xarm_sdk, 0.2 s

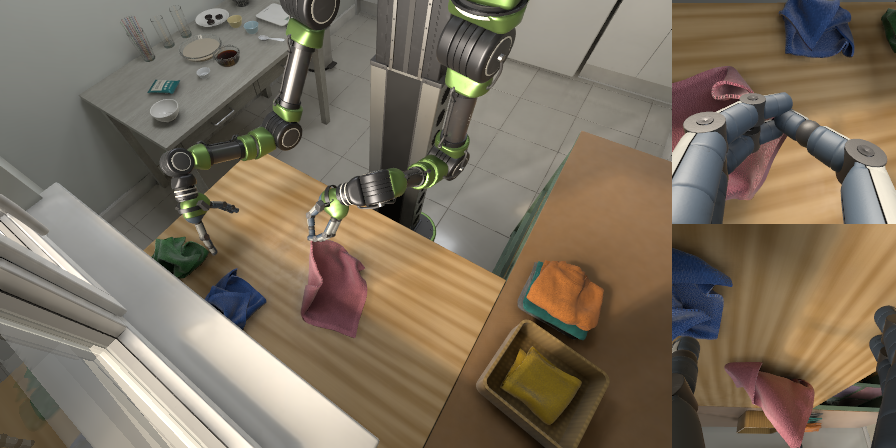R 600 -239 946, -14 38 -91, -93 -36 0, 126, tips 0 -76 146, 12 74 147, -12 74 147. L 492 34 1005, 68 -23 -70, -25 -96 8, 0, tips 0 2 140, 12 -3 143, -12 -6 145. Base. Camera 820 407 1833, -40 -35 -85, -57 82 -7
right.set_servo_cartesian([599.6, -238.7, 946.0, -179.9, 24.0, -69.0])
right.set_gripper_position(850)
right.move_thumb(0.0, -75.5, 145.8)
right.move_index(11.5, 74.1, 146.9)
right.move_middle(-11.5, 74.1, 146.6)
left.set_servo_cartesian([492.4, 34.3, 1004.9, 173.7, -45.3, -10.1])
left.set_gripper_position(0)
left.move_thumb(0.0, 1.8, 140.5)
left.move_index(11.5, -2.8, 143.5)
left.move_middle(-11.5, -6.3, 145.1)
base.move(0.0, 0.0, 0.0)

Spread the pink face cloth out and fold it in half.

right.set_servo_cartesian([599.9, -238.5, 961.2, -180.0, 23.9, -69.0])
right.move_index(11.5, 74.0, 147.0)
right.move_middle(-11.5, 74.3, 146.7)
left.set_servo_cartesian([492.1, 33.7, 1020.4, 173.7, -45.3, -10.2])
left.move_thumb(0.0, -8.4, 135.0)
left.move_index(11.5, 6.3, 139.1)
left.move_middle(-11.5, 5.5, 138.5)
